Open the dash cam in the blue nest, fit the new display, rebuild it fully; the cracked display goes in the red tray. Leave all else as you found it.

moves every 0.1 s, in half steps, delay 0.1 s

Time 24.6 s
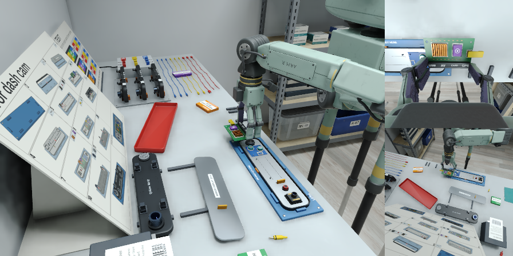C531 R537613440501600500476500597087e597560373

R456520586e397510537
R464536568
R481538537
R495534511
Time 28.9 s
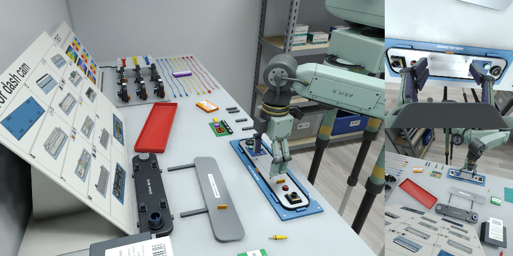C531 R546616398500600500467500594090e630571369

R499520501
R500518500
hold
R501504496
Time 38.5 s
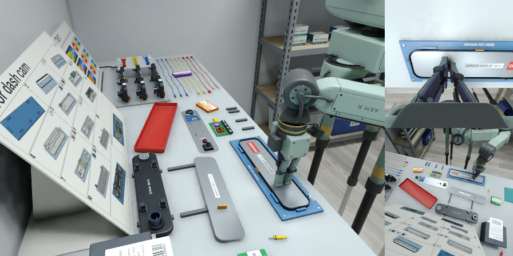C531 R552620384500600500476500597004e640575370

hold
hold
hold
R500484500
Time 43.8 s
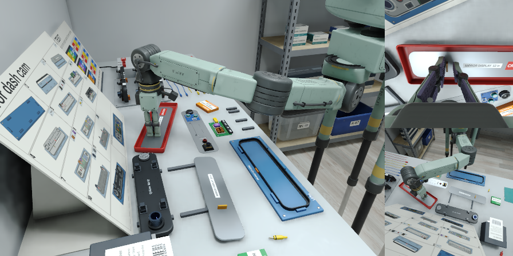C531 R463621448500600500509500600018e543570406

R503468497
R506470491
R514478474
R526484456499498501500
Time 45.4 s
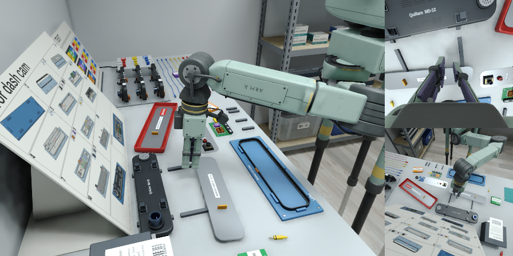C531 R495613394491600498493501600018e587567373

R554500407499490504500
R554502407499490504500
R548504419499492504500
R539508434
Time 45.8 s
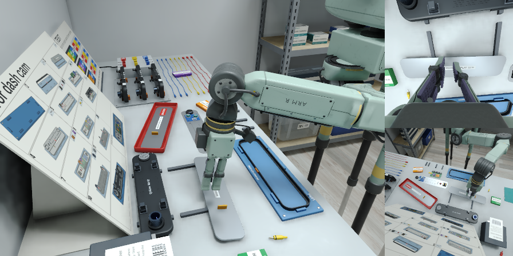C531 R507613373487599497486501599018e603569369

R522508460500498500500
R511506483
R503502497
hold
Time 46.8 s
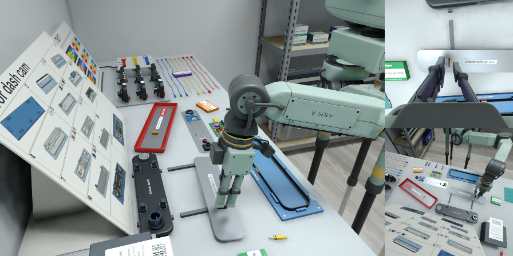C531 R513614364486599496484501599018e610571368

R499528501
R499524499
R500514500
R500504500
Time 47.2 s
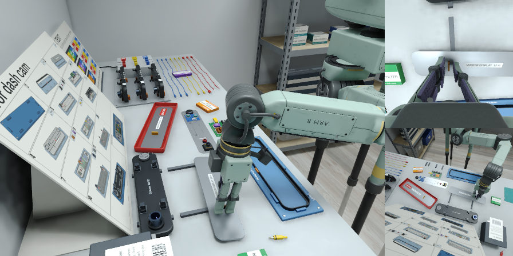C531 R512620364488599497483501599018e609573367

hold
R500498500500500500482
R500500500
hold
hold
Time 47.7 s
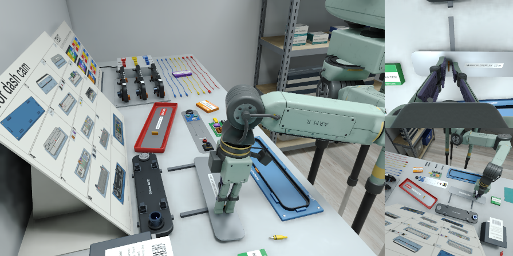C531 R512620364488599496483501599014e609574367

hold
hold
hold
hold
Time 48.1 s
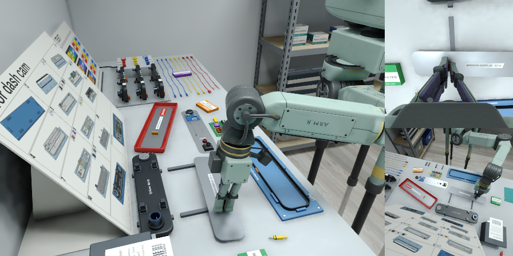C531 R512620364488599496483501599004e609574367

hold
hold
R500480500
R504462501
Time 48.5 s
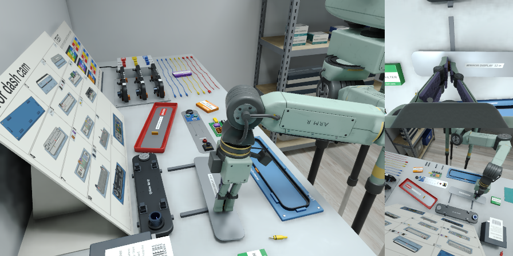C531 R512620364488599496483501599003e609574367

R524462512500500497500
R549476525501498496500e538478504
R571488536503496494500e558482503
R587494542504494493500e568488505
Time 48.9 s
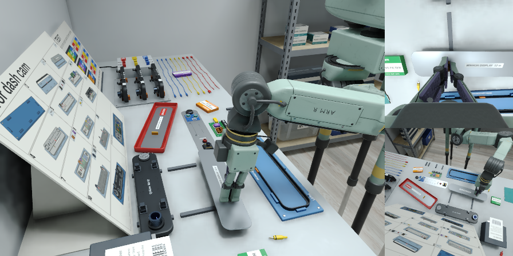C531 R517614366489599496483502598003e613569368

R593500545504494490500e571492507
R591500547504494490500e568494510
R590500545505494489500e567496512
R588504544505496489500e564494514
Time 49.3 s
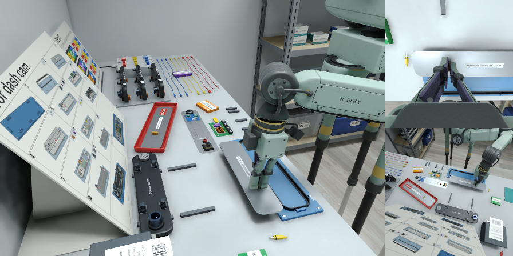C531 R534613374494600497479502598003e628567370

R567510534504496493500
R546516525
R523512511503500497500
hold
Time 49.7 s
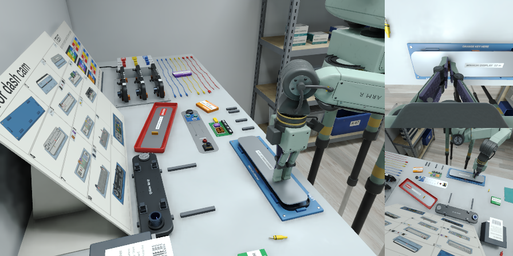C531 R551615383499600499476501597003e640567372

R500500500
hold
hold
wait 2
R500502500501500501500
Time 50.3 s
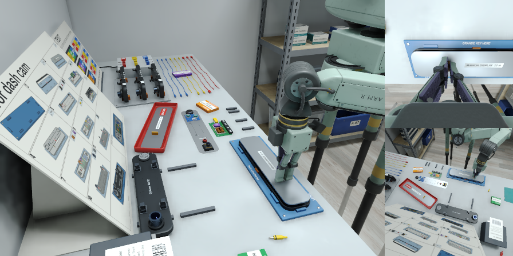C531 R552616384500600500476500597003e640568372

R500506500
R500510500
R500512500
R500512500
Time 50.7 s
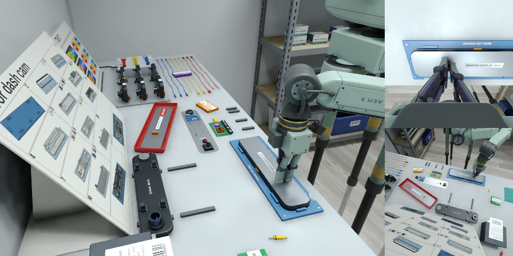C531 R552617384500600500476500597003e641569372

R500512500
hold
R500502500
hold
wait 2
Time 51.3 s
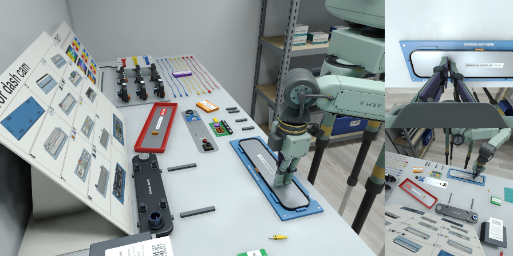C531 R552619384500600500476500597003e641570372

R500502500500500500512
hold
hold
hold
hold
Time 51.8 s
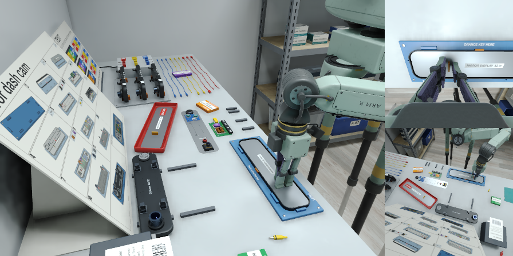C531 R552620384500600500476500597018e641570372

hold
R500494500
R500482500
R499474504
R493476510
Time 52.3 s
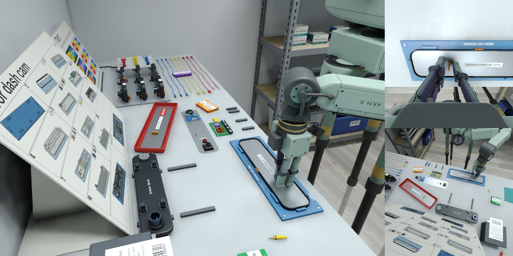C531 R552619384500600500476500597018e641569372

R482482524500500500505
R467488543500498500500
R452492564500498500514
R441496582500498500500e422468497
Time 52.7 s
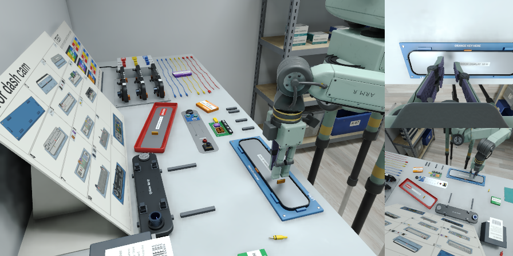C531 R549614387500600500476500597022e636566372

R435498590500496500517
R434500592
R431500595501496501515e394490503
R432500593501496501500e387514502
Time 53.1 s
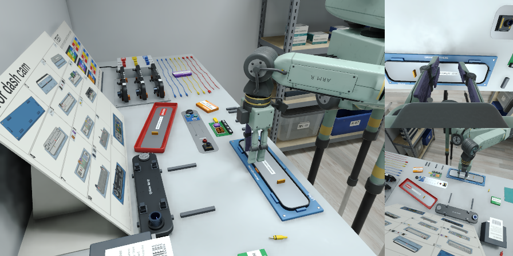C531 R534613407500600499473501596044e617559372

R434500592501496501517e386520509
R434500592e389504523
R432500590500496500512
R431500592
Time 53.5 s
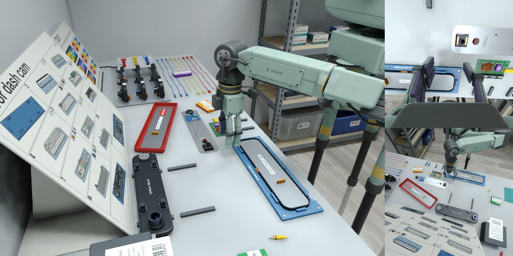C531 R522613425500600500471500596064e592561374

R432502593500496503517e396502547
R432502593500496503500
R439510583501496501513
R449524567
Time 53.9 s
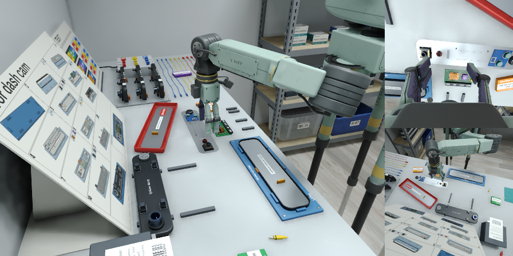C531 R505613447501600499468501595083e569560385

R465530544
R483524520
R497512503
R501506499
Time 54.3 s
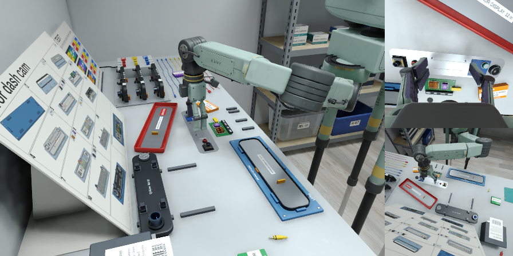C531 R497618457501600500467501594090e559561392

hold
hold
hold
hold
R500508500
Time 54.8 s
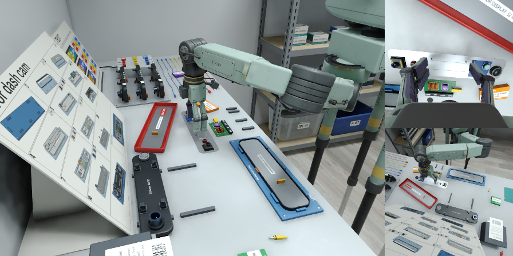C531 R497619457500600500467500594090e559562391

R500518500
R500520500
R500516500
R501510499
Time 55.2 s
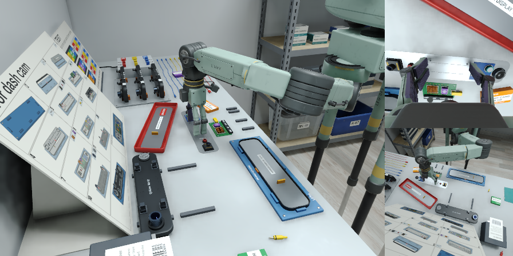C531 R497622457500600500467500594090e559563391

R500506497
R500504497
R500504500
R500504500
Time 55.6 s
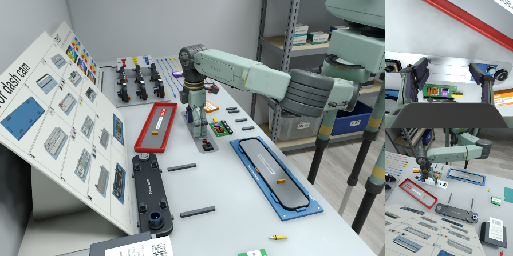C531 R497624457500600500467500594090e559564391

hold
R500502500500498500490
hold
R500502500500500500500
hold
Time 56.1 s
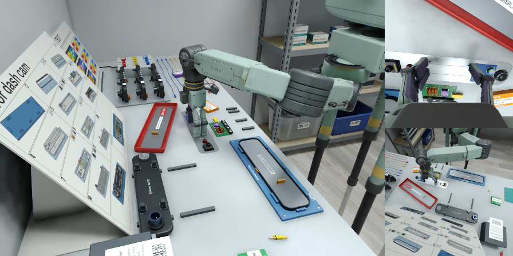C531 R497624457500600500466500594088e559564391

hold
hold
hold
hold
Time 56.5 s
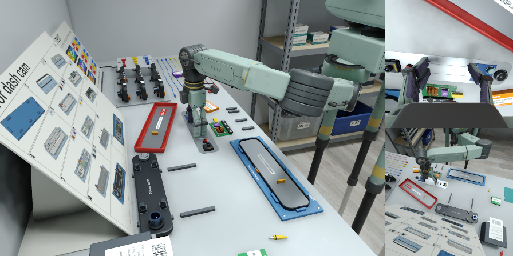C531 R497624457500600500466500594086e559564391

R500482500
R503462497
R515454481
R529462461
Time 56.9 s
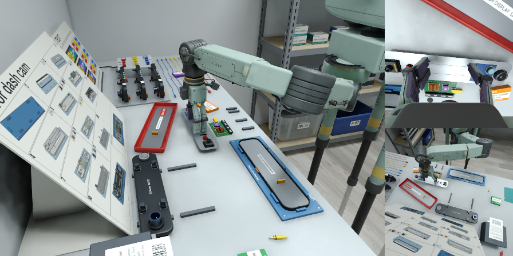C531 R498620457500600500467500594085e559562391

R546476441
R558488428
R564496423
R565500421
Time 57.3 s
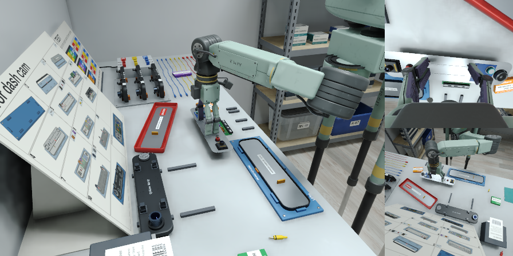C531 R508614443499600500467500594085e571561383

R564502423e591510457
R564500420e596508464
R562498421
R564500420
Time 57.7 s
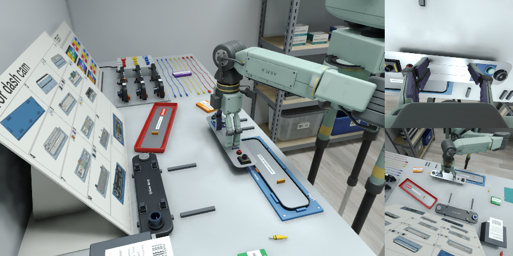C531 R522614427499600500467500594085e592563373

R564500423
R564500423
R561500423
R558502425
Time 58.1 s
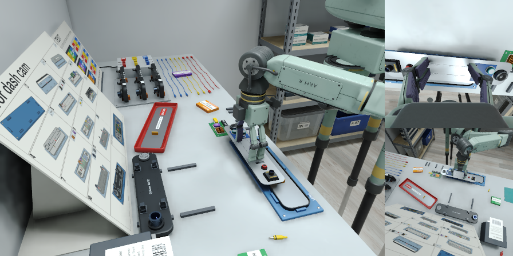C531 R536614410499600500467500594085e613568369

R547506443e569516500
R536510457e551512502
R517508477e527506501
R506504491
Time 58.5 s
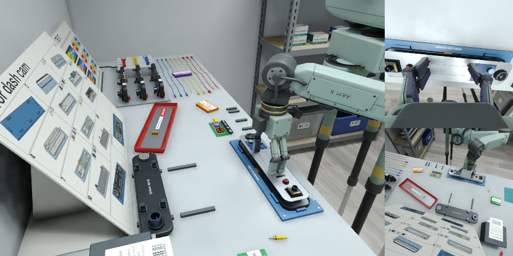C531 R546616398500600500467500594085e628573368

hold
R499498501
hold
hold
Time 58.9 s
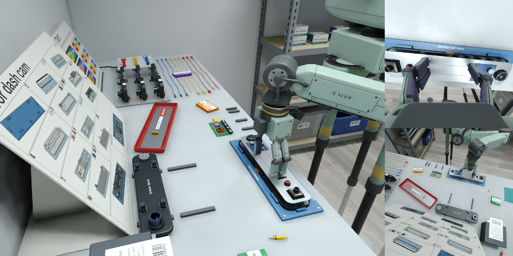C531 R546616398500600500467500594085e629573368

hold
R500502500
R499504501
R499510501
R500516500
R501518501
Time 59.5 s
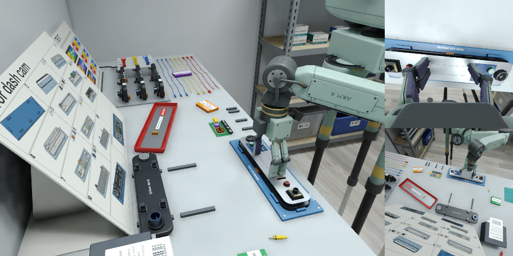C531 R545617398500600500467500594085e629573368

R501516501
R500510500
hold
hold
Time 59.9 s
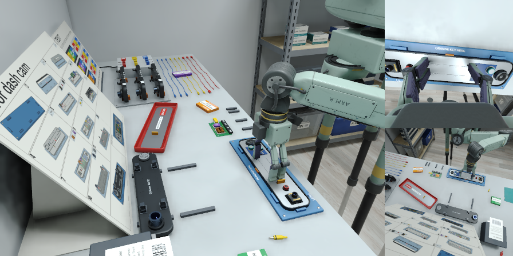C531 R545620398500600500466500594085e629575368

hold
hold
R500502500500500500510
R500502500500500500504
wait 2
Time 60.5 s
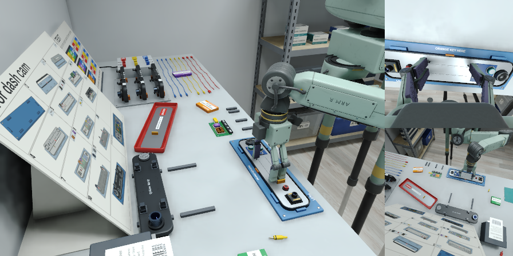C531 R545621398500600500466500594090e629575368

R500490500
R500476500
R499468504
R497472511
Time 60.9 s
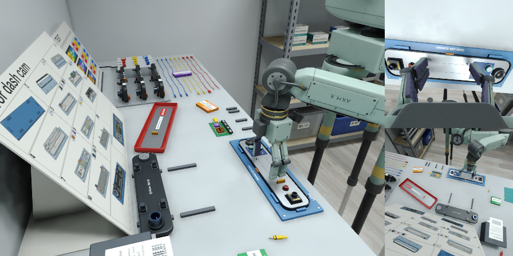C531 R545618398500600500466500594090e629574368

R492480528
R484488548500502500500
R477494573500504500503
R475498590500504500500
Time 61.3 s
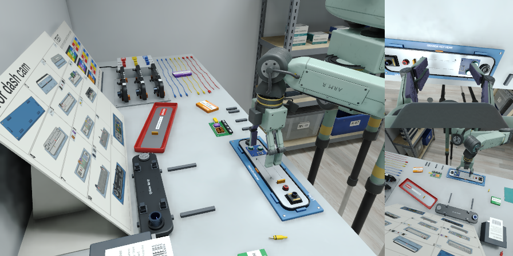C531 R543613406500600500467500595090e624570368

R472498598500504500500e425466508
R469498604501506501500e417466514
R469500604e410468521
R469500604503504500500e407468527
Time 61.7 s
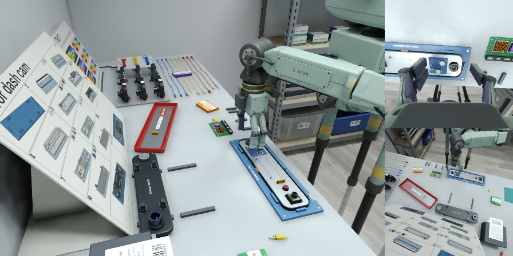C531 R537613427500600499471500596093e608564370

R469500604503506500503e397488529
R471502605501506501500e387510530
R472508598501504501500
R476518582500504500500
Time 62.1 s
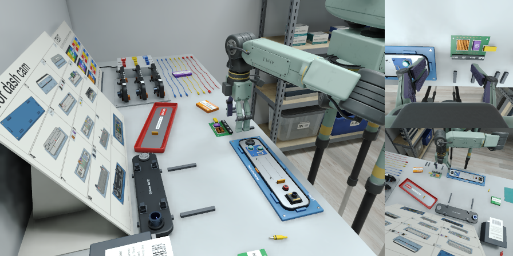C531 R531613447500600500474500597096e586560376

R483524558
R491526524
R497518503
hold
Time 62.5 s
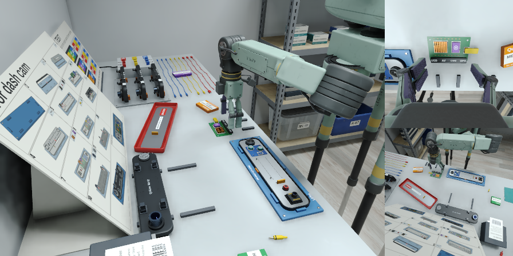C531 R527618460500600499476501597096e573560383

hold
hold
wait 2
R500512500
R500522500
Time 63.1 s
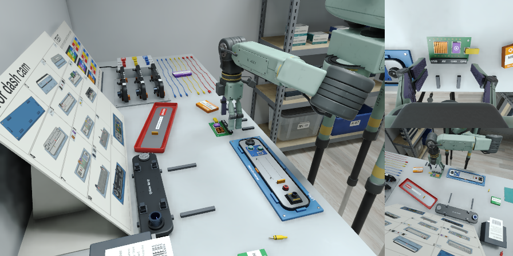C531 R527619460500600500476500597096e573560382

R500524500
R500520500
R500512500
hold
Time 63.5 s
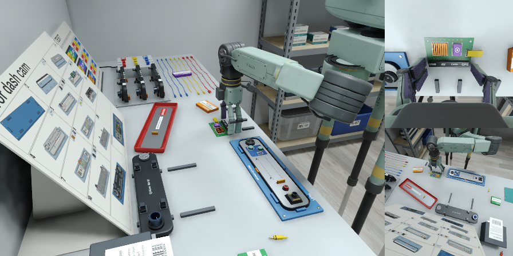C531 R527623460500600500476500597096e573562382

hold
R500500500500500500484
hold
hold
hold
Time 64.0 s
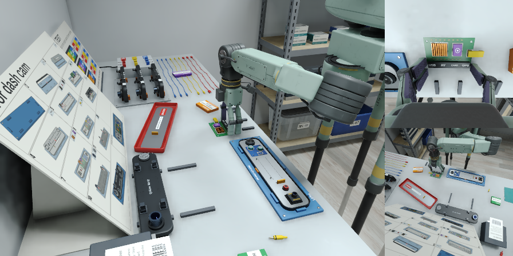C531 R527624460500600500476500597091e573563382

hold
hold
R500500500500500500492
hold
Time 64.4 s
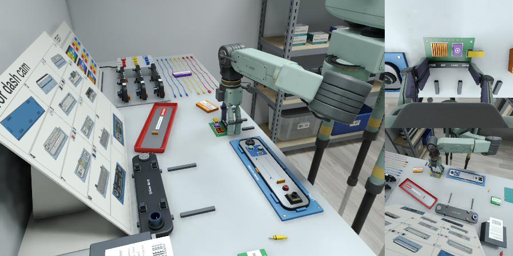C531 R527624460500600500476500597087e573563382

hold
hold
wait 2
R500480500
R501460496
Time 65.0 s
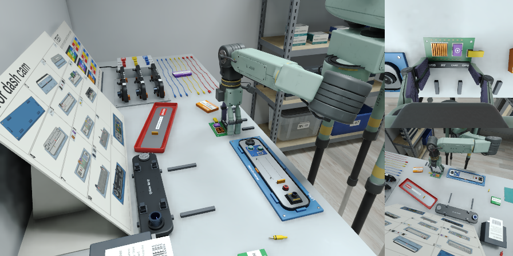C531 R527624460500600500476500597087e573563382

R512456473
R527466446
R540482422
R547494406e605524452
